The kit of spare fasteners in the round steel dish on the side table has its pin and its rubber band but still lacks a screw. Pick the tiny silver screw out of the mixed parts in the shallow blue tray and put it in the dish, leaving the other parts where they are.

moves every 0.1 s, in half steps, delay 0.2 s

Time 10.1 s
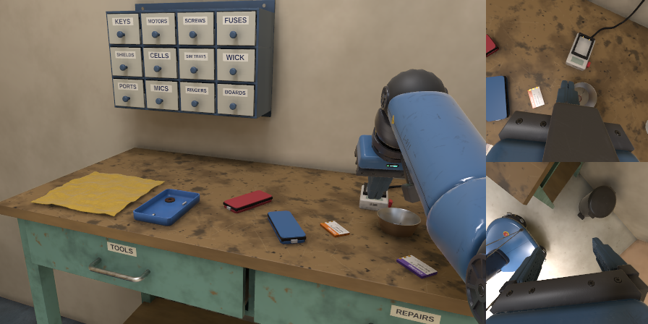C518 R663563319503599514586490551094e638528238 L563566405508580559599500486001e548535293

L518506498
hold
hold
hold
hold
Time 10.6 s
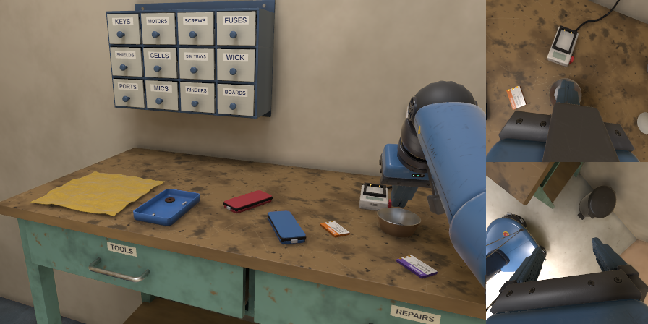C518 R663563319503599514586490551094e638528238 L572568404511580559598500481001e549536292

L500508498
L500516496
L498526498
L498530500500502498500
L500528498
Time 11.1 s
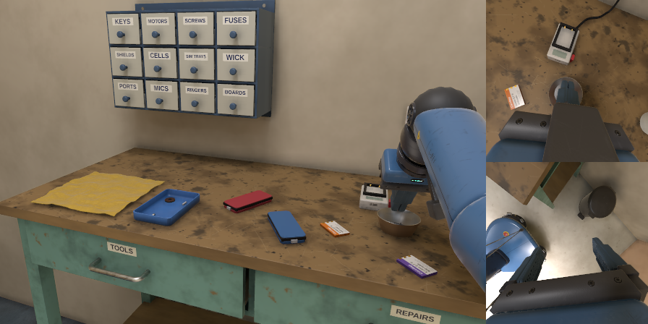C518 R663563319503599514586490551094e638528238 L572571403511580559598500481001e549536291

L500520498
L500514498
L500508500
hold
hold
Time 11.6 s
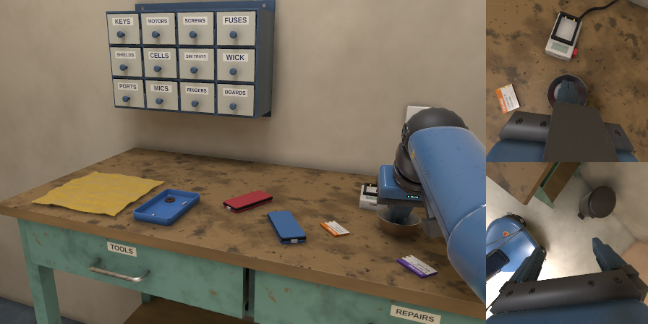C518 R663563319503599514586490551094e638528238 L572577403512580559598499481001e549536290

hold
L500498500500500500510
L500498500500500500509
hold
L500500498
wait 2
L500494500
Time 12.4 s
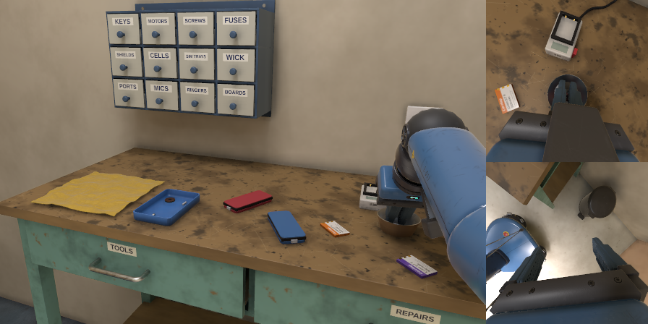C518 R663563319503599514586490551094e638528238 L572577403512580559598499481009e549536290

L500484500
L500468498
L499452494
L498438486498500500540
L495426478498500500540
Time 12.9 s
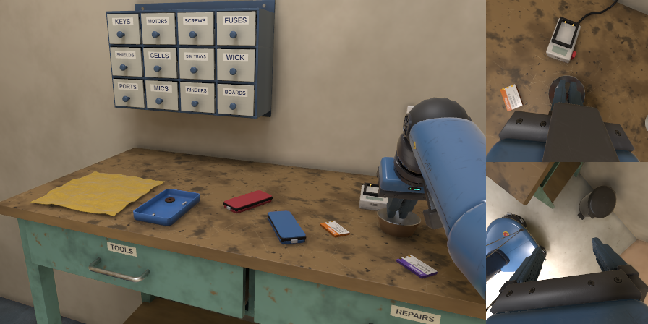C518 R663563319503599514586490551094e638528238 L572572403512580559598499481009e549536291

L495428474500500500540
L495442476500500500540
L498460482500500500540
L499476488500500500540
L499488494500500500540
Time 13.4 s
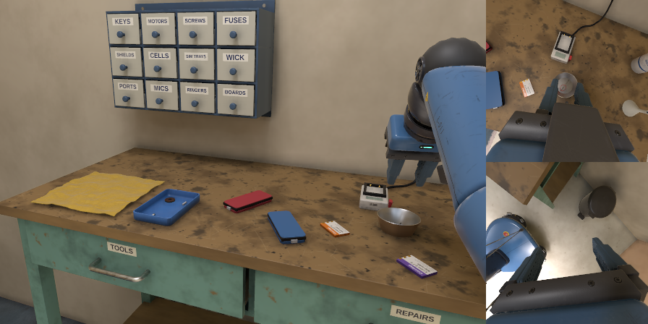C518 R663563319503599514586490551094e638528238 L570555397512580559598499481042e549536290

L500494498500500500540
L500498500500500500530
hold
hold
hold
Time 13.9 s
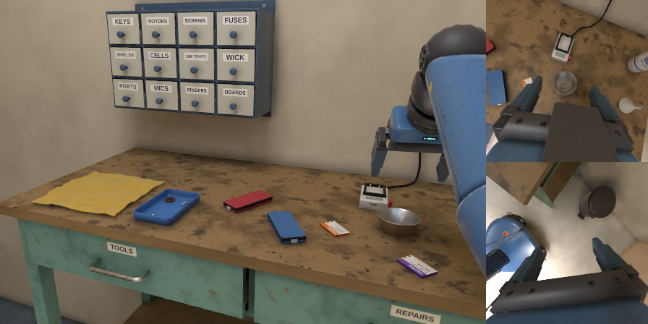C518 R663563319503599514586490551094e638528238 L570552396512580559598499481094e549536289

hold
hold
hold
hold
hold
